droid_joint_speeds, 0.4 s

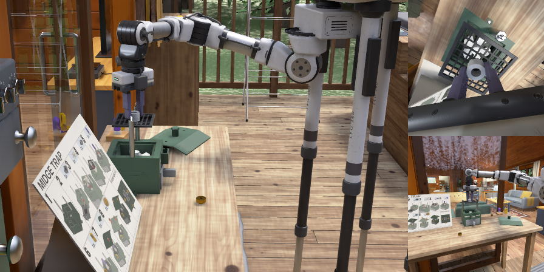R joints 33 104 -86 84 -76 95 -67, 796 99 1017, 0 0 -100, -87 -49 0, 31. Torso joints 627. Base. Camera 1023 1637 1504, -25 -91 -34, -96 27 1

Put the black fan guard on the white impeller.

[0.02, -0.18, -0.17, 0.12, -0.17, -0.20, 0.05, 0.99, 0.000, 0.000, 0.000, 0.000]
